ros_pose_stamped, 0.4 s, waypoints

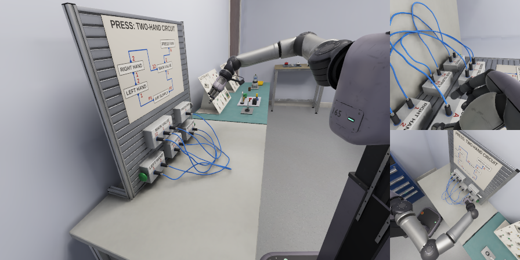R 399 -469 224, 52 -19 -83, 34 94 -1, 26, tips 12 12 105, 13 66 105, 5 37 62, -8 34 56. Base. Camera 436 380 479, 6 -90 -44, -100 -3 -8
pose: {position: {x: 0.3988, y: -0.4688, z: 0.2239}, orientation: {x: 0.166, y: 0.943, z: -0.053, w: 0.284}}
gripper: {position: 0.0264}
thumb: {thumb_x: 0.0125, thumb_y: 0.0123, thumb_z: 0.1046}
index: {index_x: 0.0129, index_y: 0.0661, index_z: 0.1054}
middle: {middle_x: 0.0052, middle_y: 0.0365, middle_z: 0.0620}
ring: {ring_x: -0.0082, ring_y: 0.0339, ring_z: 0.0556}
base: {forward: 0.0000, left: 0.0000, turn_left: 0.000}

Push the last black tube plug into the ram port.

pose: {position: {x: 0.3356, y: -0.5100, z: 0.2520}, orientation: {x: 0.165, y: 0.944, z: -0.050, w: 0.283}}
gripper: {position: 0.0255}
thumb: {thumb_x: 0.0125, thumb_y: 0.0133, thumb_z: 0.1046}
index: {index_x: 0.0130, index_y: 0.0659, index_z: 0.1054}
middle: {middle_x: 0.0052, middle_y: 0.0366, middle_z: 0.0622}
ring: {ring_x: -0.0082, ring_y: 0.0339, ring_z: 0.0557}
